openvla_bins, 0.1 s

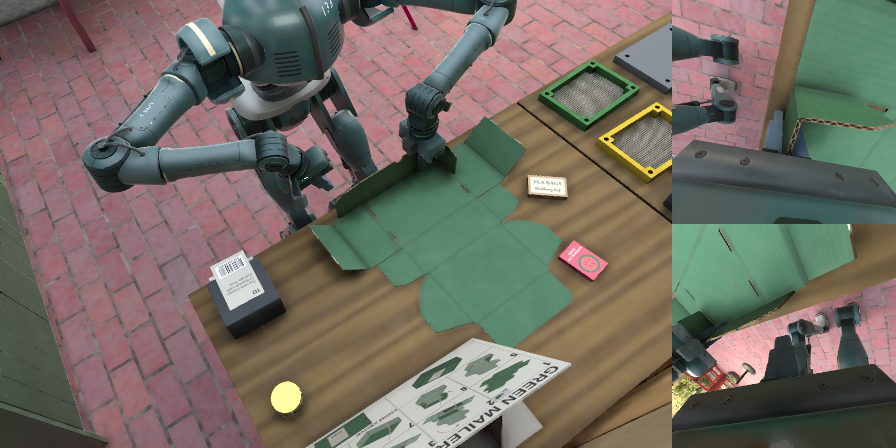R -20 -89 1102, 49 23 84, -80 51 32, 0. L 205 -144 1190, 10 54 84, 56 67 -49, 6. Base. Camera 957, -9 -53 -84

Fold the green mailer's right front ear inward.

131 132 132 129 127 126 0 128 129 128 128 128 128 18 128 128 128
